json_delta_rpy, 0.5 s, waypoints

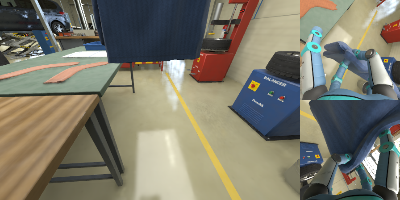R 501 -105 422, 71 0 -71, 71 1 71, 3, tips 0 -1 121, 76 0 122, 0 15 122, -75 0 122. L 499 103 419, 70 0 -71, 71 0 70, 3, tips 0 14 123, 75 0 122, 0 -3 120, -83 0 119. Base. Head 0 34. Camera 168 0 192, 82 0 -57, 0 -100 0

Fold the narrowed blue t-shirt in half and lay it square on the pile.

{"right": {"position": {"x": -3.7, "y": -0.8, "z": 1.1}, "rotation": {"roll": 0.0, "pitch": -0.2, "yaw": 0.0}, "grip": 0.00, "thumb": {"thumb_x": 0.0, "thumb_y": 20.5, "thumb_z": -16.3}, "index": {"index_x": -0.3, "index_y": 0.0, "index_z": -0.6}, "middle": {"middle_x": 0.0, "middle_y": -32.3, "middle_z": -23.2}, "ring": {"ring_x": 0.3, "ring_y": 0.0, "ring_z": 0.6}}, "left": {"position": {"x": -3.5, "y": -1.2, "z": 2.1}, "rotation": {"roll": 0.0, "pitch": -0.2, "yaw": 0.0}, "grip": 0.00, "thumb": {"thumb_x": 0.0, "thumb_y": -23.1, "thumb_z": -15.5}, "index": {"index_x": -0.1, "index_y": 0.0, "index_z": 0.1}, "middle": {"middle_x": 0.0, "middle_y": 27.1, "middle_z": -23.4}, "ring": {"ring_x": -1.8, "ring_y": 0.0, "ring_z": -1.4}}, "base": {"forward": 1.7, "left": -3.5, "turn_left": 0.5}}
